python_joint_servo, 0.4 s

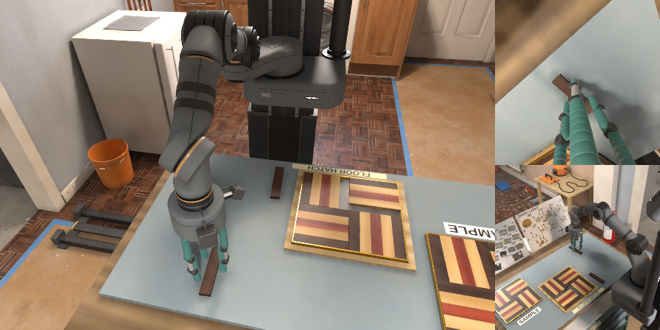R joints 38 -41 58 68 -17 63 -16, 654 -74 35, 0 0 -100, 4 -100 0, 50. Torso joints 820. Base. Camera 1062 117 667, -75 -17 -64, -19 98 -4
arm.servo_j([0.662, -0.713, 1.013, 1.190, -0.303, 1.104, -0.282])
arm.gripper.move(0.050)
torso.move(0.820)
base.move(0.000, 0.000, 0.000)

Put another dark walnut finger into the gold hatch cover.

arm.servo_j([0.665, -0.716, 1.015, 1.193, -0.300, 1.094, -0.279])
